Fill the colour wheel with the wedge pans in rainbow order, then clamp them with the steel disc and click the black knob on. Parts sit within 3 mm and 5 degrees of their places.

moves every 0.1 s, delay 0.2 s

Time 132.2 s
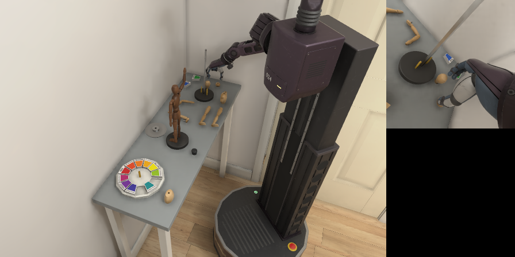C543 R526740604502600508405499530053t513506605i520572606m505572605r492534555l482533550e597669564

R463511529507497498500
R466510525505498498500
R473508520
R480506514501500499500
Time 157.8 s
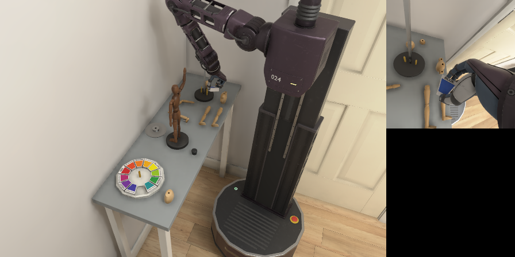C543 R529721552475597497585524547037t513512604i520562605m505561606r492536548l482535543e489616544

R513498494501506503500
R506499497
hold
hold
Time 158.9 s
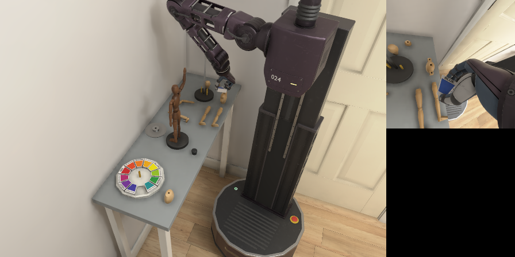C543 R535721550470595501588527540037t513512604i520562605m505561606r492536548l482535543e489620545

B501500500
B507503500
B517507501
B530512502
B542516504
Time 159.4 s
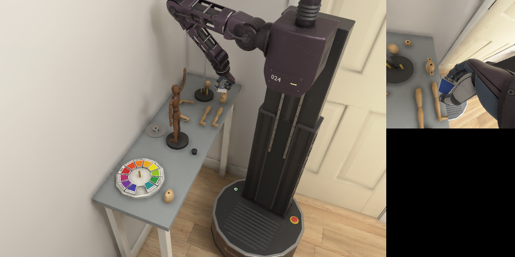C543 R534721548470595500588527540037t513512604i520562605m505561606r492536548l482535543e489620542

B552520505
B559523505
R500500498 B561524505
B562524505
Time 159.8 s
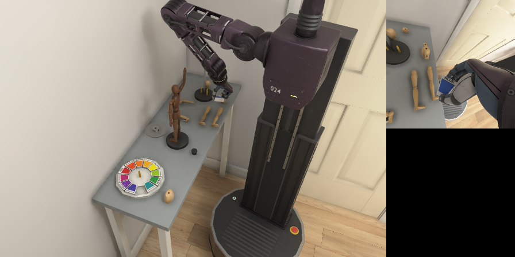C543 R529721526470595500587527541037t513512604i520562605m505561606r492536548l482535543e483620520

B559523505
B554521504
B546518503
B536514502
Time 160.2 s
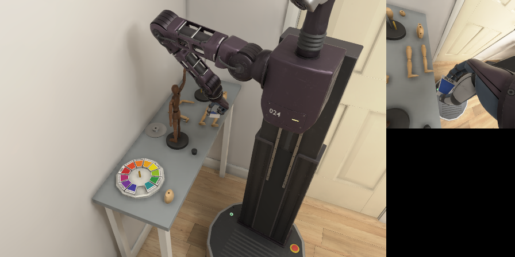C543 R523721499470595500587527542037t513512604i520562605m505561606r492536548l482535543e478620493

B523509502
B511504501
hold
hold
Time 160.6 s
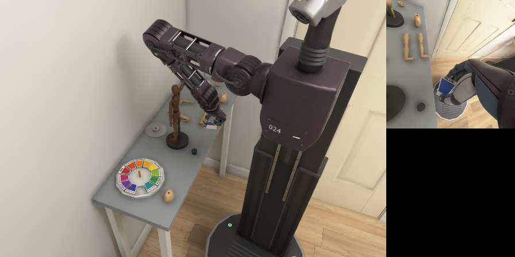C543 R520721487470595500586527543037t513512604i520562605m505561606r492536548l482535543e475620481

hold
hold
hold
hold
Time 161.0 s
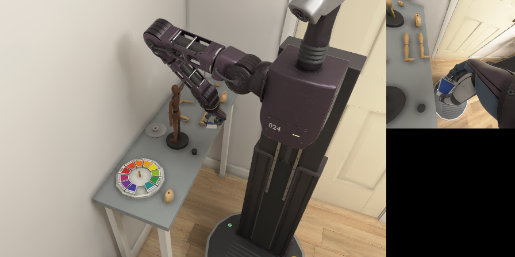C543 R520721488470595500586527542037t513512604i520562605m505561606r492536548l482535543e475620481

hold
hold
R498502493501503498500
R494505485501507496500
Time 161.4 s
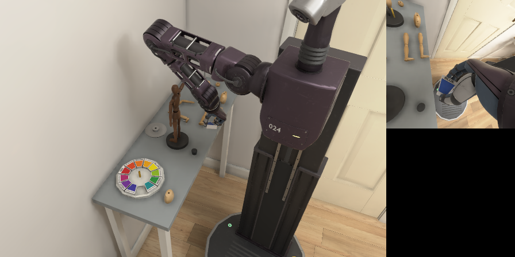C543 R520721488470595500586527542037t513512604i520562605m505561606r492536548l482535543e475620481

R490508475501512495500
R486510468501515495500
R482511462500518495500
R479512457499521495500
